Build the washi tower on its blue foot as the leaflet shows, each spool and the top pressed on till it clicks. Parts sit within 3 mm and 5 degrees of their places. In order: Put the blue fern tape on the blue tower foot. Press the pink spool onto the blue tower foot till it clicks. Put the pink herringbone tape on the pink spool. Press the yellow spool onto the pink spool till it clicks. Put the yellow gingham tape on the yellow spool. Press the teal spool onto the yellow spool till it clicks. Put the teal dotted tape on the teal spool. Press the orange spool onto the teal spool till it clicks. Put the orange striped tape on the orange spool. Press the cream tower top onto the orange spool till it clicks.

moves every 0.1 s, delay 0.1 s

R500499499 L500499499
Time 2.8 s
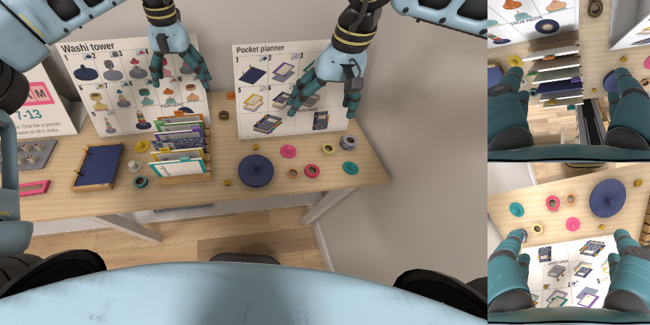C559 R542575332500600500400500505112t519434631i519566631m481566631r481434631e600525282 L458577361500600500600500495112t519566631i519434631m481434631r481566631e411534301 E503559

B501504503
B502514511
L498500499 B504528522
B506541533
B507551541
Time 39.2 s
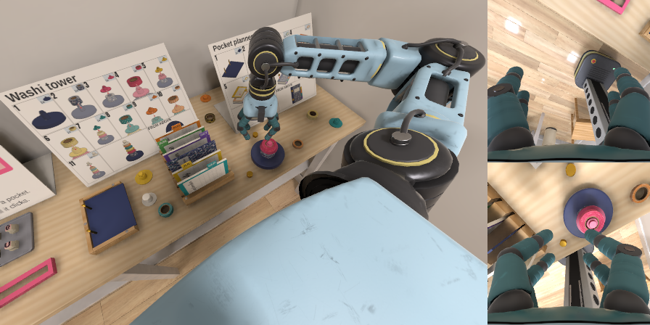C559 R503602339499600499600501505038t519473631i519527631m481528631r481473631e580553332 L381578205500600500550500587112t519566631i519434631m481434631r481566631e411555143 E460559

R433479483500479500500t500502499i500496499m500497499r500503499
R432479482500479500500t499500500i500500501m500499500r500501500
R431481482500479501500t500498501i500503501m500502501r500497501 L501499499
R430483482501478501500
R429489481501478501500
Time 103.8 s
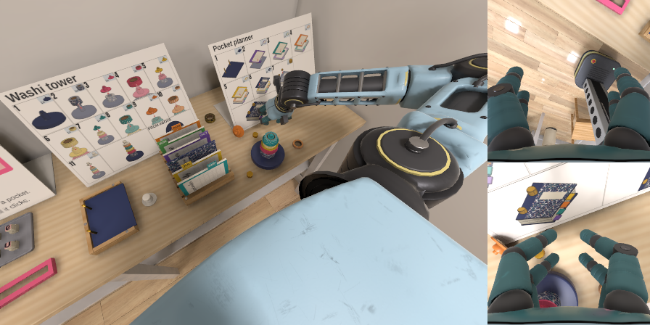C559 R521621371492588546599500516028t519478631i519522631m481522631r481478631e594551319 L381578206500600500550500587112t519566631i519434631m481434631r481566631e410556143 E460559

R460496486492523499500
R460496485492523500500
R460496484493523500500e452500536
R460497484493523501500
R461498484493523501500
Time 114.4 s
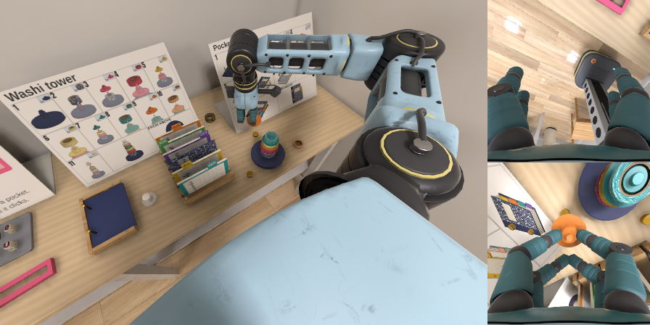C559 R503605358505599511492511401016t519484631i519517631m481506627r481495627e576550334 L381577205500600500550500587112t519566631i519434631m481434631r481566631e411556143 E460559

R533490458490497505500
R532503460
R524511470
R515515480
R508512489
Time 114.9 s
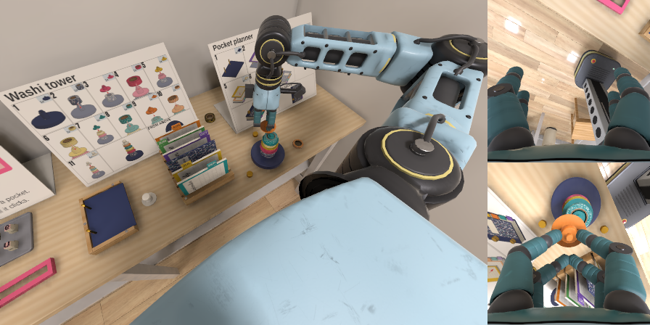C559 R514603344499600501496501400016t519484631i519517631m481506627r481495627e589550324 L381577206500600500550500587112t519566631i519434631m481434631r481566631e410556144 E460559

hold
hold
R502501498499500500500
hold
R501500499
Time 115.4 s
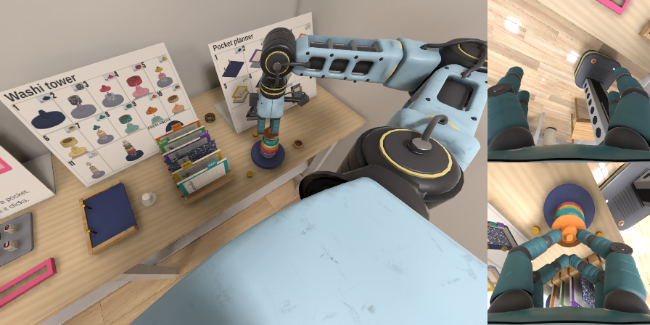C559 R515605342500600500496500400016t519484631i519517631m481506627r481495627e590550323 L381577206500600500550500587112t519566631i519434631m481434631r481566631e410556143 E460559

hold
R501500500
R501502501
R502503500
R501505500
R501505499i500474487
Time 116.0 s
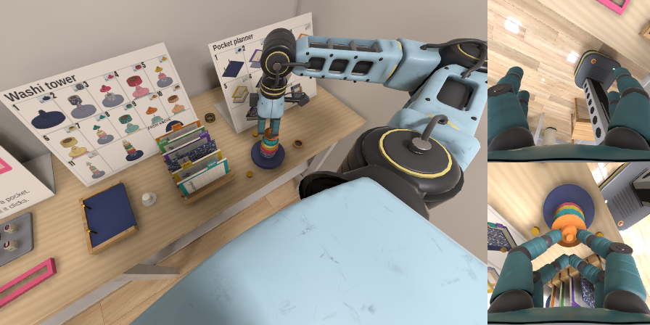C559 R515606343500600500496500400016t519484631i519517631m481506627r481495627e590550323 L381577205500600500550500587112t519566631i519434631m481434631r481566631e410556143 E460559

R501505500
R501504500
hold
hold
hold
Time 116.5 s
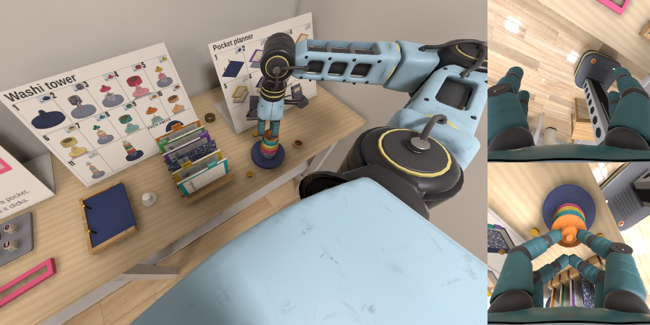C559 R516607343500600500496500400016t519484631i519517631m481506627r481495627e590550323 L381577206500600500550500587112t519566631i519434631m481434631r481566631e410556144 E460559

R501504499
R501507499
R501510499
R501512499
R501513500
R501511500499500500500i500475489
R501507500
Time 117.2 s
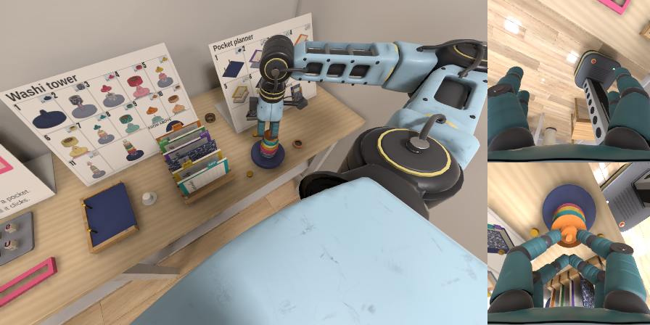C559 R515608343500600501496501400016t519484630i519517630m481506627r481495627e589550325 L381577206500600500550500587112t519566631i519434631m481434631r481566631e410556144 E460559

R501503500
R501500500
R501498500
R501497500
hold
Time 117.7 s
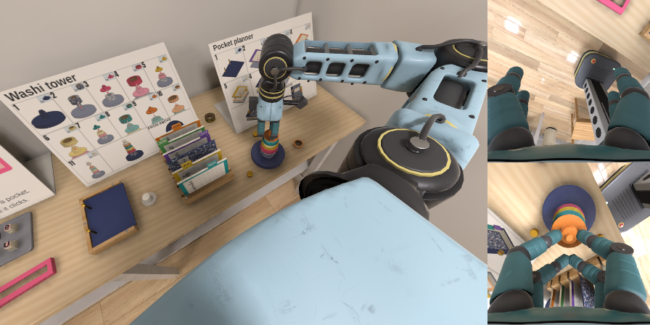C559 R515608343501600500496500400016t519485630i519517631m481506627r481495627e589550324 L381577205500600500550500587112t519566631i519434631m481434631r481566631e410555143 E460559

hold
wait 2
R501499499t500508497i500486495m500493497r500507497
R501500499501500501500t500499500i500500499m500499500r500499500
Rt500498500i500502500m500502500r500498500
Rt500496500i500504500m500504500r500496500
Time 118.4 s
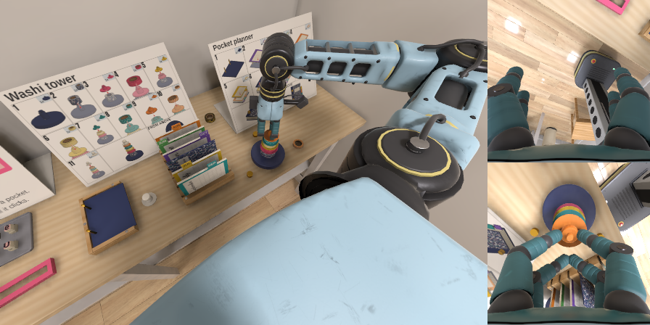C559 R515608343500600500496500400019t519484631i519519631m481506628r481493628e590550323 L381577205500600500550500587112t519566631i519434631m481434631r481566631e410555143 E460559

Rt500491500i500509500m500513501r500487501
R501499499t500490500i500509500m500515502r500485502
R501495499t500494500i500504499m500514502r500486502
R502490499i500500499m500509502r500491502
R506482501500497500500t500501500i500498500
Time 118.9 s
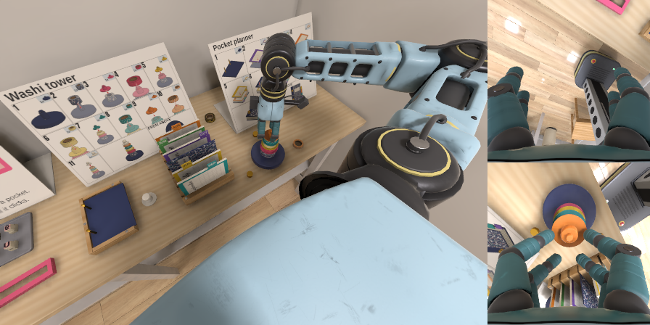C559 R516607343499600500496500400037t519474631i519527631m481521630r481478630e590550323 L381577205500600500550500587112t519566631i519434631m481434631r481566631e410556143 E460559

R511476503500494500500m500503501
R521477506500488500500
R529484509500483499500r500499500
R535494511500479499500
R538503512500477499500
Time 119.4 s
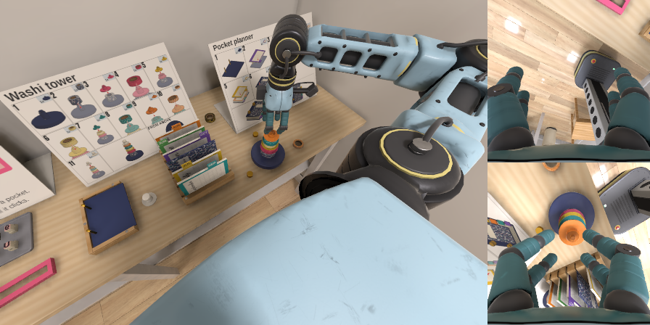C559 R522600345499600500509500400034t519475631i519525631m481525631r481475631e595548318 L381577206500600500550500587112t519566631i519434631m481434631r481566631e410556143 E460559

R539512512500476500500e520500473
R539520512500476500500e518502474
R539529512500476500500
R539537512501476500500
R538545511501477499500
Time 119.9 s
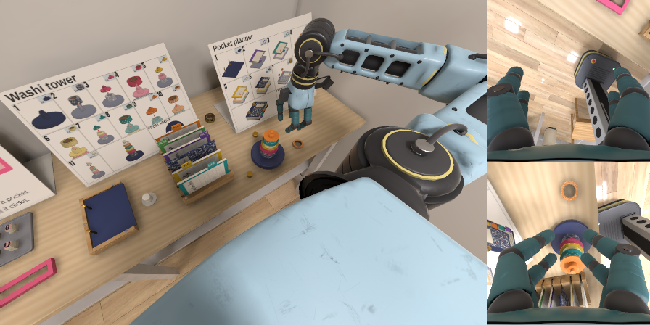C559 R536606350499600500540500408034t519475631i519525631m481525631r481475631e601549307 L381577206500600500550500587112t519566631i519434631m481434631r481566631e410556143 E460559

R536551510501478499500
R528551508501483499500
R520548506501489500500
R512539504501494500500
R507529501
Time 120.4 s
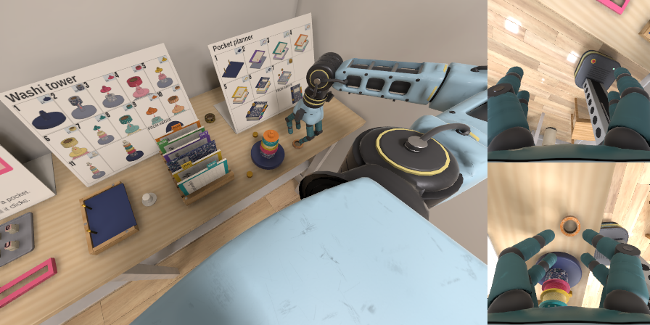C559 R548625354500600500560500420034t519475631i519525631m481525631r481475631e602548305 L381577206500600500550500587112t519566631i519434631m481434631r481566631e410556143 E460559

R503518500
hold
hold
hold
hold
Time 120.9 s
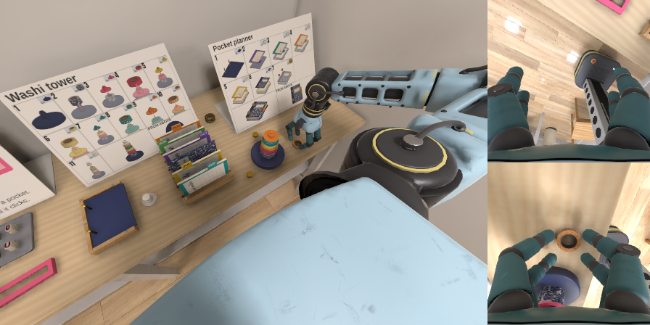C559 R549632354500600500562500421034t519475631i519525631m481525631r481475631e602548306 L381577206500600500550500587112t519566631i519434631m481434631r481566631e410556143 E460559

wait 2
R500506499
R500511499
R500514499
R500513499e498505505
hold
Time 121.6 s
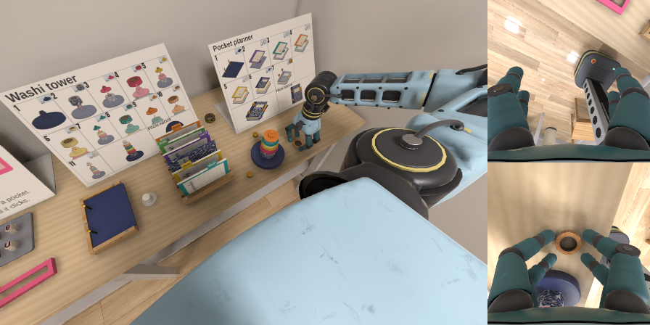C559 R549635354500600500562500421034t519475631i519525631m481525631r481475631e601548308 L381577206500600500550500587112t519566631i519434631m481434631r481566631e410556143 E460559

hold
hold
Rt500505500i500494500m500495500r500505500
Rt500511500i500488500m500489500r500511500
R500501500t500511500m500489500r500511500
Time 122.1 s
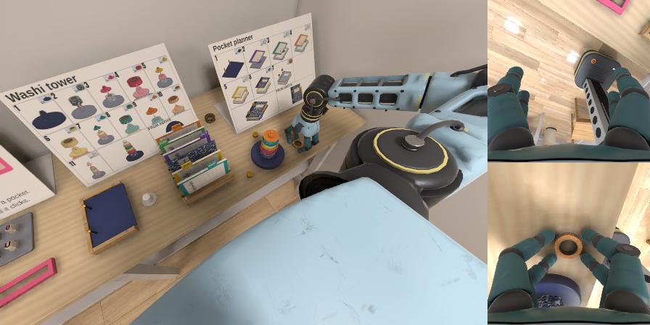C559 R549636354500600500562500421030t519477631i519524631m481523631r481477631e601549308 L381578206500600500550500587112t519566631i519434631m481434631r481566631e410556143 E460559

Rt500501499i500496499m500497499r500503499
Rt500504498i500492497m500492497r500507497
Rt500508497i500487495m500486495r500512495
Rt500510497i500485495m500485495r500515495
Ri500488495m500487495
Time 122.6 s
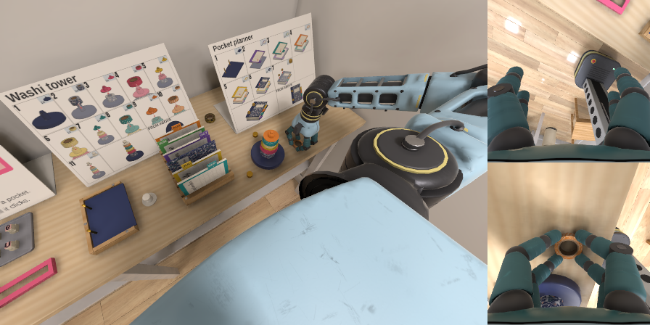C559 R549636354500600500562500421014t519485630i519515630m481515630r481485630e601549308 L381578206500600500550500587112t519566631i519434631m481434631r481566631e410556143 E460559

hold
Ri500488495
hold
hold
R500490500500499500500
R500479499500496500500
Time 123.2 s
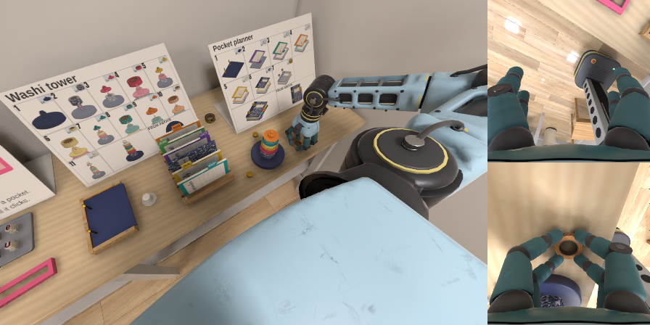C559 R549636354500600500562500421014t519485630i519515630m481515630r481485630e601549308 L381578206500600500550500587112t519566631i519434631m481434631r481566631e410556143 E460559

R497463498500491500500
R493451496500484500500
R486443494499479500500
R479440491499476500500e501502499
R472441488499475500500
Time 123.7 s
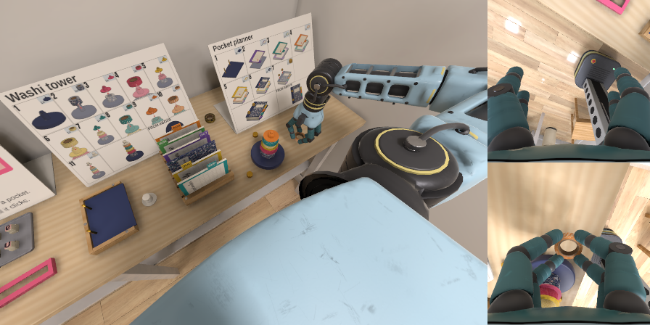C559 R546620353500600500574501433013t519485630i519515630m481514630r481485630e603548304 L381577206500600500550500587112t519566631i519434631m481434631r481566631e410556143 E460559

R466444486500475500500
R458451483500474499500
R452459481500474499500
R451475480499476500500
R453489481499479500500
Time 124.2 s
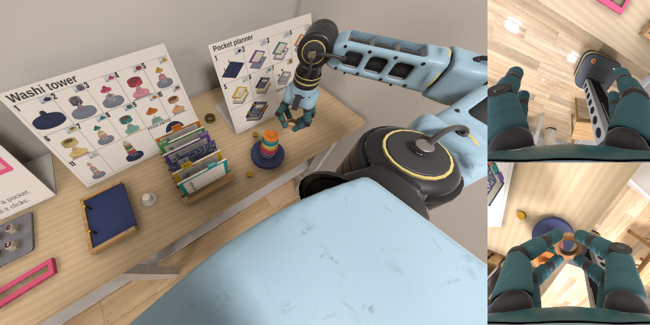C559 R531601347500600501592500461013t520485630i519515630m481514630r481485630e598549313 L381578206500600500550500587112t519566631i519434631m481434631r481566631e410556143 E460559

R465504485499484500500
R478511490500489500500
R490511495500494501500
hold
hold
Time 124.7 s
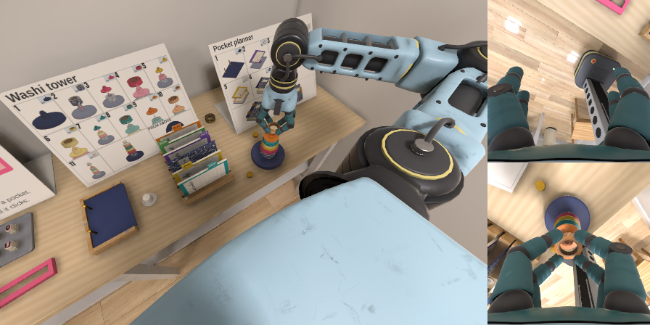C559 R520602343501600500598499478013t520485630i519515630m481514630r481485630e593549320 L381578205500600500550500587112t519566631i519434631m481434631r481566631e411556143 E460559

hold
R500500499
Rt499507497i501488495r501513494
hold
hold
R501501499
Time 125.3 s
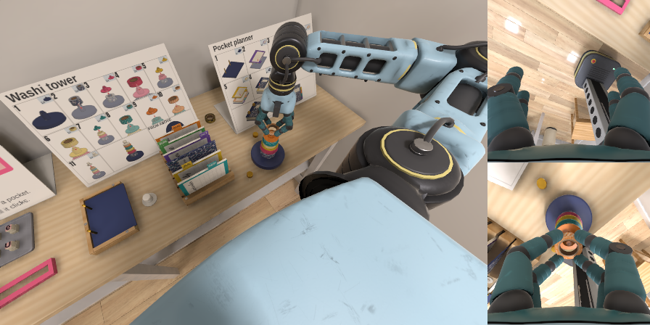C559 R520603343500600500598500479013t520486630i519515630m481514630r481485630e593549320 L381578205500600500550500587112t519566631i519434631m481434631r481566631e410556143 E460559

R501503498
R501505498
R501507498
R501508499
R501508499
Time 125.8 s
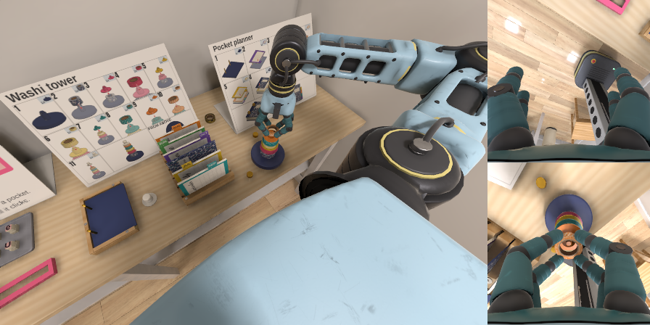C559 R520604342500600500598500479013t520486629i519515630m481514630r481485630e593549319 L381578206500600500550500587112t519566631i519434631m481434631r481566631e410556143 E460559

R501508499
R500507499
R500507500
R500507500i501487496m501488496r501513495
R501506500i501487496m501488496r501513495
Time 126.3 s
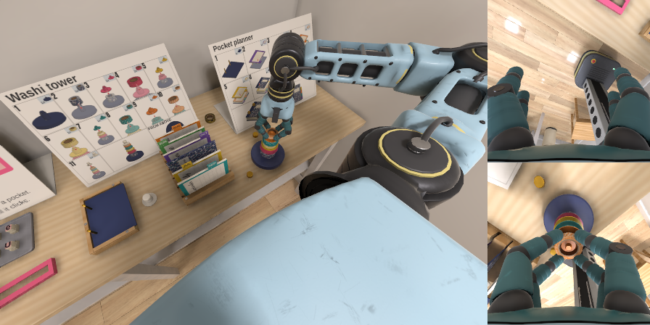C559 R520608342500600500598500479013t520486629i519515630m481514630r481485630e593549320 L381578206500600500550500587112t519566631i519434631m481434631r481566631e410556143 E460559

Ri501487495m501488495r501513495
R501501499i501487495m501488495r501513495
Ri501487495m501488495r501513495
Ri501487495m501488495r501513495
Ri501487495m501489495r501513495
Rt499505498i501490496m501491496r501511496
Rt500502500i500496499m500496499r500504499
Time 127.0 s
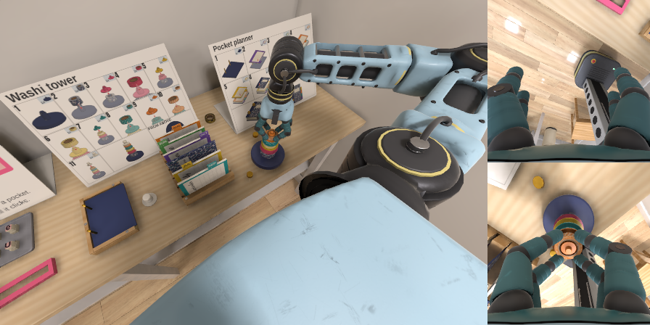C559 R520609342500600500598500479013t520485629i519515630m481514630r481485630e593549320 L381578206500600500550500587112t519566631i519434631m481434631r481566631e410556143 E460559

Rt500499500i500501500m500501500r500499500
Rt500497500i500503500m500503500r500497500
Rt500495500i500505500m500505500r500495500
Rt499490500i500511500m500511500r500491500
Rt499490501i500512501m500512501r500490501
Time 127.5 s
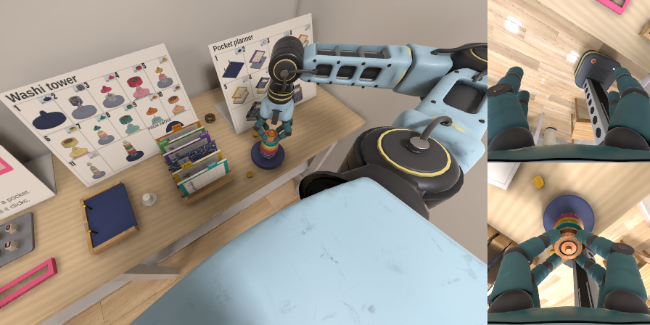C559 R520609342500600500598500479023t520480630i519519630m481519630r481480630e593549320 L381578206500600500550500587112t519566631i519434631m481434631r481566631e410556143 E460559

Rt499494501i500512501m500508501r500493501
Ri500504501m500503501r500497501
Ri500499500
Ri500498500
hold
R501498499
R501495499
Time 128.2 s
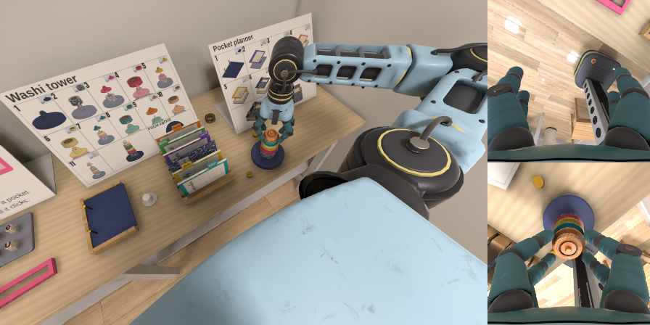C559 R520609342500600500598500479037t519473631i519527631m481527631r481473631e593549320 L381578206500600500550500587112t519566631i519434631m481434631r481566631e410556143 E460559

R500490499500499500500
R498479499500496500500
R494468497500492500500
R483461492500486500500
R471459486500481500500
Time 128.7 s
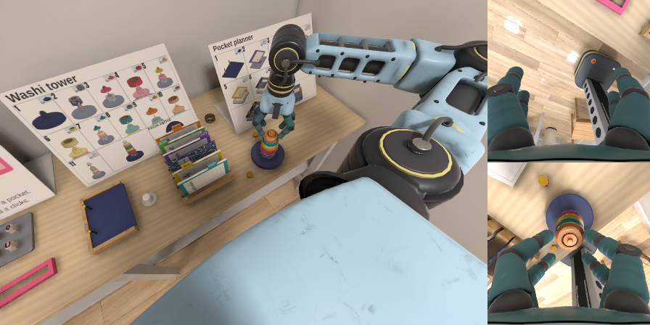C559 R518600341500600500599500485037t519474631i519527631m481527631r481473631e592549321 L381578206500600500550500587112t519566631i519434631m481434631r481566631e410556143 E460559

R458465480500477500500
R449472475500475500500
R444480473500474500500e445494538
R442485471500474500500e439493536
R441488471500474500500e435490531
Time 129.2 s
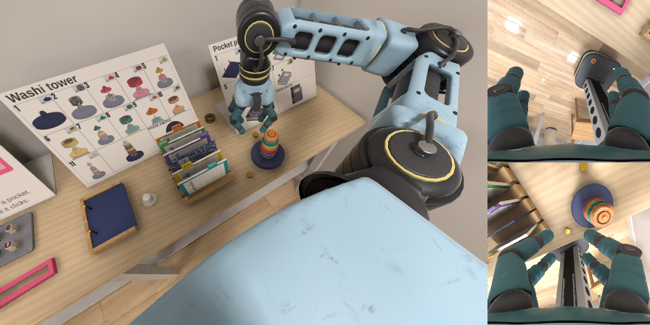C559 R499590333500600500598500518037t519474631i519527631m481527631r481473631e575548335 L381578205500600500550500587112t519566631i519434631m481434631r481566631e411556143 E460559

R441491470500474500500e432491526
R440494471500474501500
R440496471500474501500
R440501471499474501500
R440504470499474501500
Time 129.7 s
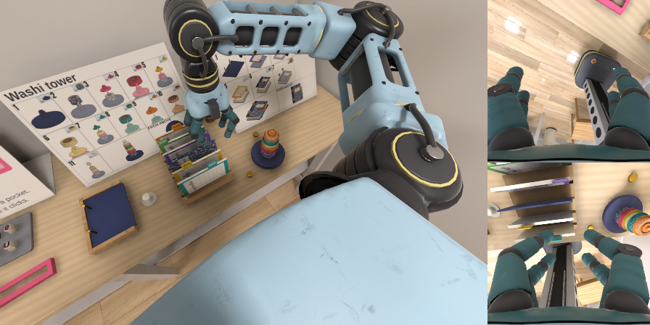C559 R476586322501600500586499551037t519474631i519527631m481527631r481473631e548544343 L381577205500600500550500586112t519566631i519434631m481434631r481566631e411556143 E460559

R440508470499474501500
R440511471500474501500
R441513471500474502500
R442516472500474502500
R443520472500474502500
